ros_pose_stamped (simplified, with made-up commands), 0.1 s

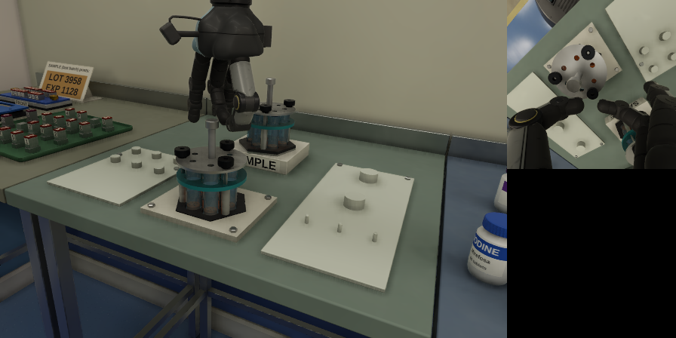R 457 -302 128, 0 0 -100, 81 59 -1, 20, tips 0 -24 158, 30 97 176, 0 19 159, -30 97 175. Camera -119 -462 295, 91 18 -37, 21 -98 4
pose: {position: {x: 0.4567, y: -0.3022, z: 0.1282}, orientation: {x: -0.452, y: -0.892, z: 0.002, w: 0.002}}
gripper: {position: 0.0200}
thumb: {thumb_x: 0.0000, thumb_y: -0.0239, thumb_z: 0.1576}
index: {index_x: 0.0303, index_y: 0.0970, index_z: 0.1755}
middle: {middle_x: 0.0000, middle_y: 0.0195, middle_z: 0.1594}
ring: {ring_x: -0.0303, ring_y: 0.0966, ring_z: 0.1754}

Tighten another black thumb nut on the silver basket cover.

pose: {position: {x: 0.4438, y: -0.3150, z: 0.1651}, orientation: {x: -0.452, y: -0.892, z: 0.001, w: 0.003}}
gripper: {position: 0.0373}
thumb: {thumb_x: 0.0000, thumb_y: -0.0329, thumb_z: 0.1576}
index: {index_x: 0.0303, index_y: 0.1140, index_z: 0.1655}
middle: {middle_x: 0.0000, middle_y: 0.0305, middle_z: 0.1594}
ring: {ring_x: -0.0303, ring_y: 0.1136, ring_z: 0.1654}
